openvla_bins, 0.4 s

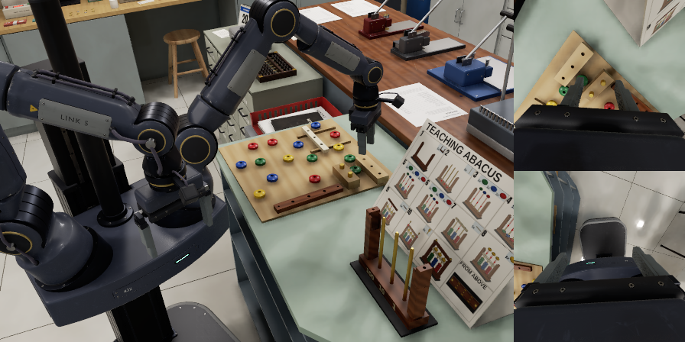R -141 116 863, 8 82 57, -77 41 -48, 110. L 313 -74 1336, 13 83 54, -53 52 -67, 52. Base. Camera 1613, -9 -82 -57

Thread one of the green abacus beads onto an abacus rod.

128 128 128 128 128 128 255 121 114 202 134 141 144 121 128 128 128
